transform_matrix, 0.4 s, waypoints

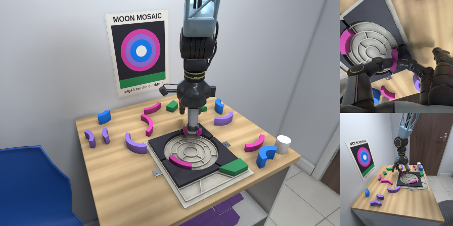R 670 -23 51, 1 0 -100, 94 -35 1, 8, tips 0 -19 158, 30 100 174, 0 12 160, -30 100 174. Base. Camera 161 209 470, 80 -25 -55, -30 -95 -1
matrix: 0.350 0.937 0.007 0.670 0.937 -0.350 0.000 -0.023 0.002 0.007 -1.000 0.051; gripper: 0.008; thumb: 0.000 -0.019 0.158; index: 0.030 0.100 0.174; middle: 0.000 0.012 0.160; ring: -0.030 0.100 0.174
base: 0.000 0.000 0.000

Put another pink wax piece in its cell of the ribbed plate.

matrix: 0.349 0.936 -0.034 0.671 0.937 -0.349 -0.002 -0.023 -0.014 -0.031 -0.999 0.038; gripper: 0.000; thumb: 0.000 -0.015 0.156; middle: 0.000 0.006 0.158
